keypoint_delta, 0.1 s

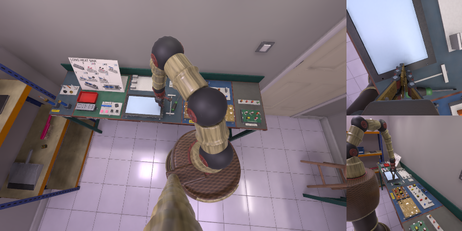R -93 1014 482, 0 100 1, 36 0 93, 0. Base. Camera 1053, 0 93 36, 100 0 0

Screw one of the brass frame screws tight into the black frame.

R500499500492499484507499515
